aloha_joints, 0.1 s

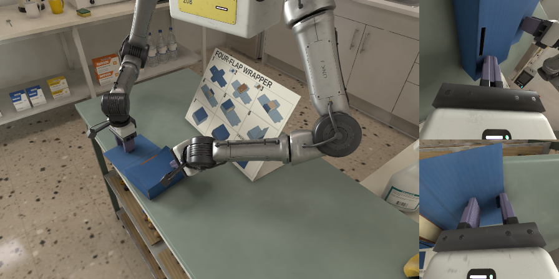R joints 0 26 -37 107 20 -92 47, 321 -189 16, -1 -3 -100, -12 -99 3, 40. L joints 20 39 -67 105 70 -45 36, 308 56 62, -9 -71 -70, -9 -70 71, 0. Torso joints 523. Base. Camera 774 564 719, -60 -48 -64, -62 78 -1
[0.347, 0.672, -1.170, 1.840, 1.215, -0.793, 0.622, 0.00, -0.002, 0.459, -0.638, 1.863, 0.345, -1.604, 0.816, 0.43, 0.523, 0.000, 0.000, 0.000]

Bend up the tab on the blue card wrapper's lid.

[0.344, 0.669, -1.173, 1.832, 1.209, -0.792, 0.621, 0.00, -0.010, 0.464, -0.628, 1.869, 0.364, -1.586, 0.809, 0.43, 0.523, 0.000, 0.000, -0.001]
